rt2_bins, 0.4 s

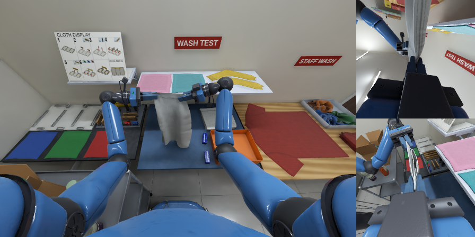R 601 -15 1273, 7 91 -40, 100 -8 1, 9. L 601 121 1287, 22 -97 -11, 98 22 1, 7. Base. Head 0 50. Camera 106 0 1688, 64 0 -76, 0 -100 0

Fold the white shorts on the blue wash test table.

0 162 131 122 128 129 127 240 162 133 122 126 128 124 240 128 128 128 128 128
